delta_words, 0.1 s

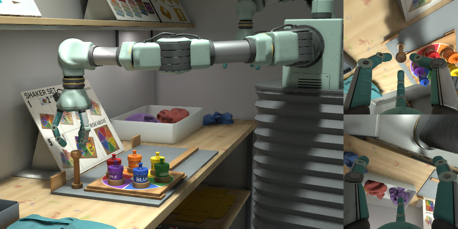R 302 141 2092, 0 100 0, -50 0 -87, 142, tips 0 -82 147, 71 41 147, -71 41 147. L -269 304 1377, 0 100 0, 30 0 95, 46, tips 0 31 146, 27 -15 147, -27 -15 147. Base. Camera 447, 0 16 99, 100 0 0

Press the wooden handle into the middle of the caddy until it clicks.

R right 0 tipaway 0 L down 18 near 1 open 1t500500500i500500500m500500500 B500500500
